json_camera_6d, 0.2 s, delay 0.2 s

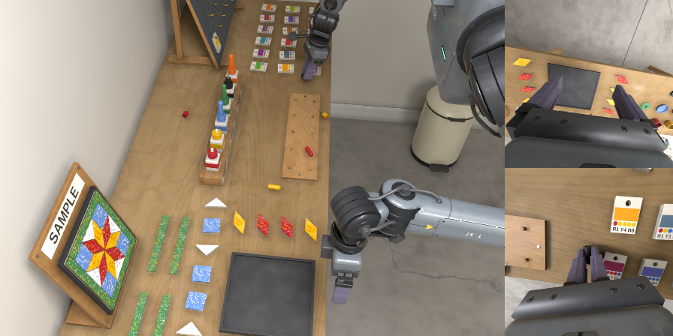R 187 -321 1765, -21 69 70, -21 -73 65, 13. L 174 214 1034, 0 67 74, -11 74 -67, 94. Base. Camera 1119, 0 -67 -74
{"right": {"position": [0.187, -0.321, 1.765], "rotation": [-0.956, 0.007, -0.293, -0.206, -0.728, 0.654], "gripper": 0.013}, "left": {"position": [0.174, 0.214, 1.034], "rotation": [0.993, 0.087, -0.074, -0.115, 0.736, -0.667], "gripper": 0.094}, "base": [0.000, 0.000, 0.000]}

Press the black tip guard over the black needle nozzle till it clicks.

{"right": {"position": [0.174, -0.371, 1.700], "rotation": [-0.972, -0.236, -0.017, 0.165, -0.729, 0.664], "gripper": 0.000}, "left": {"position": [0.174, 0.214, 1.034], "rotation": [0.993, 0.087, -0.074, -0.114, 0.736, -0.667], "gripper": 0.094}, "base": [0.000, 0.000, 0.000]}
